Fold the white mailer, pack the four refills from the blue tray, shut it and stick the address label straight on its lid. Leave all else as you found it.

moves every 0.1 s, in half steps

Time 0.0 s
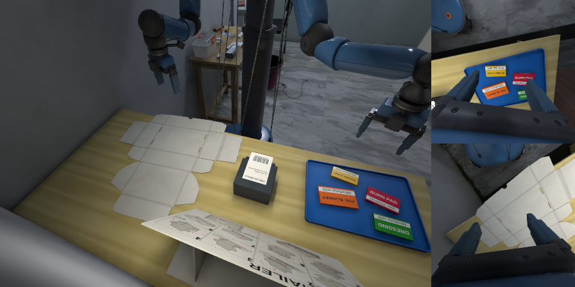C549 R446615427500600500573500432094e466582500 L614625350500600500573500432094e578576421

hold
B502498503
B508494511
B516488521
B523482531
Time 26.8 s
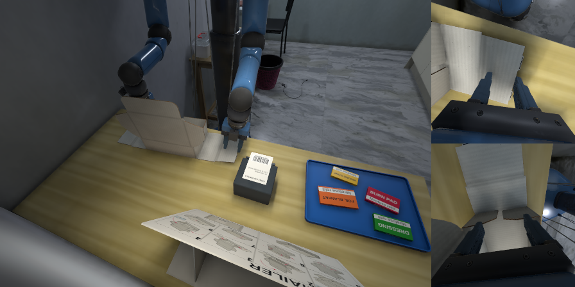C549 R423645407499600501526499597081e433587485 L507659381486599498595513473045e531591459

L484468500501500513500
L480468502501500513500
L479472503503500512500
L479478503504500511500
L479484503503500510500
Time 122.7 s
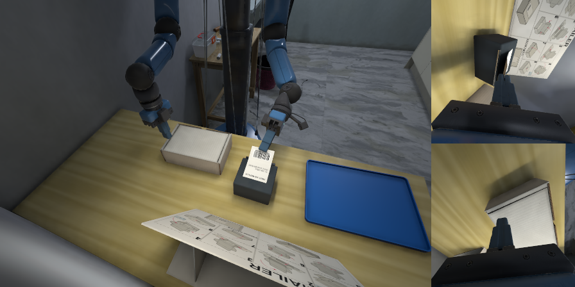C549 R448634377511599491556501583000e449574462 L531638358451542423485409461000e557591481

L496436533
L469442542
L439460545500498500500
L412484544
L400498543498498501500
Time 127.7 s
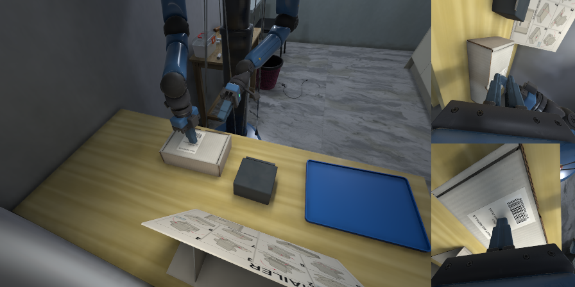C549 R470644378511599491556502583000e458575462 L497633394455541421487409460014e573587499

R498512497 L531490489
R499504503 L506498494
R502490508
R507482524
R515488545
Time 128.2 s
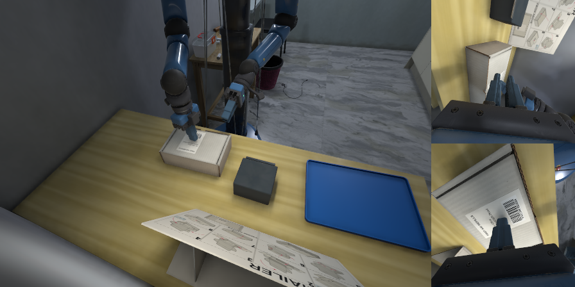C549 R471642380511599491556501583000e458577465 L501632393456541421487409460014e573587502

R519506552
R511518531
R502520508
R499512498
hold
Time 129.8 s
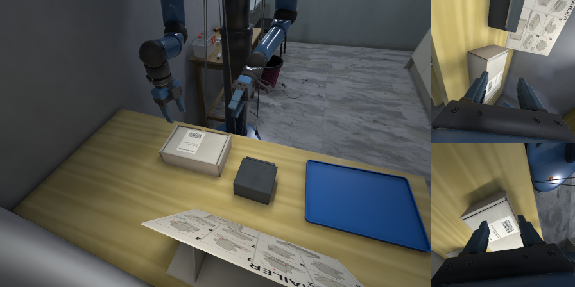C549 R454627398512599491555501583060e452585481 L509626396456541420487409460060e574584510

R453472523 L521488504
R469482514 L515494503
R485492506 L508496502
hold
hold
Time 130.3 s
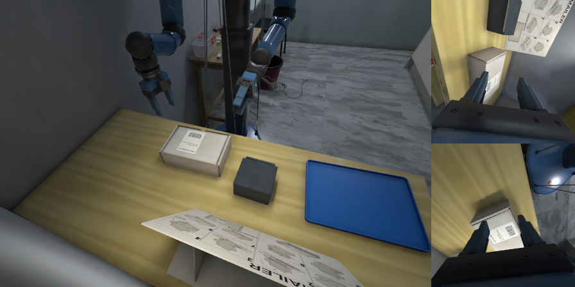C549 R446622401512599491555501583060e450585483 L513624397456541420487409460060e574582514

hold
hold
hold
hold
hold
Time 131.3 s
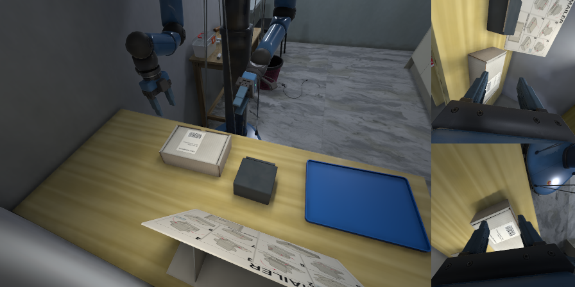C549 R446622401511599491555501583060e450585482 L513624397456541420487409460060e574582514

done
